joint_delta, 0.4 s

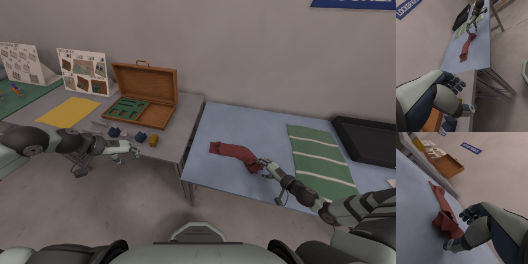R joints 108 65 -9 114 -64 6 -105, 414 -316 843, 49 24 -84, 76 36 55, 57, tips 13 2 105, 17 72 105, 4 72 105, -10 73 102. L joints 166 80 21 126 51 -22 -99, 383 272 997, 0 -1 -100, -50 86 -1, 42, tips 13 -12 104, 18 -67 105, 3 -67 106, -11 -67 102. Torso joints 739. Base. Head 0 50. Camera 130 0 1468, 64 0 -77, 0 -100 0

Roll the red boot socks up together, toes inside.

R376496622435483487511490t500504500i500492500m500492500r500492500 L489502513499504501499500t500500500m500500500 B500500500
